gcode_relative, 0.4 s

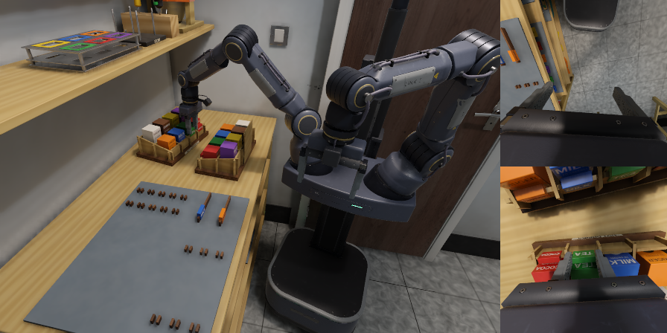R 90 -679 84, 1 -1 -100, 100 9 1, 41. L 445 -33 267, 0 0 -100, 0 100 0, 110. Base. Camera 981 15 655, -75 -34 -57, -44 90 5

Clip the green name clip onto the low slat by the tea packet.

T1 G91 G1 X-0.3 Y-0.4 Z-8.9 A0.0 B0.0 C0.0 S35.4
